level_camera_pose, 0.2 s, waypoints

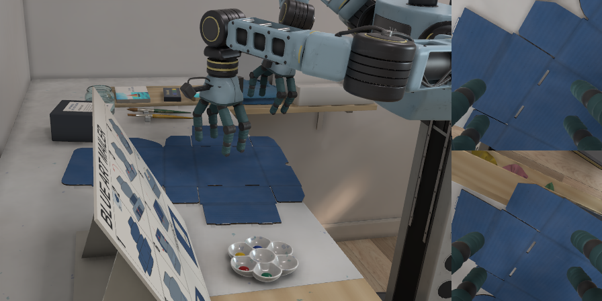R 124 364 1234, -22 97 11, 57 22 -79, 72, tips 19 -43 129, 19 45 131, -19 45 131, -19 -46 131. L 6 365 945, 1 100 0, -61 1 79, 72, tips 19 46 132, 19 -43 133, -19 -43 133, -19 43 133. Base. Camera 486, 2 38 92, 100 -5 0
R531591559478597511557522421072t500500500i500500500m500500500r500500500 L501591486501600500439501579072t500500500i500500500m500500500r500500500 B500500500

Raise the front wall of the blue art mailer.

R535597547461592508579537451044t500515483i500483482m500483482r500517482 L498598493500600500412500548084t500505498i500493499m500493499r500507499
